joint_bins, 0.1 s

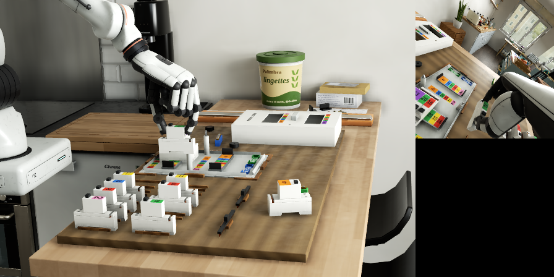R joints 6 -6 129 3 23 -18, 560 -19 153, 1 0 -100, 100 -2 1, 23, tips 21 36 177, 22 96 178, 10 64 89, -14 61 80, -31 59 72. Torso joints 582. Base. Camera 1034 -1577 544, -24 94 -25, 97 24 -4

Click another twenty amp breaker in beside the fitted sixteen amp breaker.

114 121 132 105 132 158 14 128 128 128 128 128 128 128 128 128 128 128 128 128 128 128 128 128 128 128
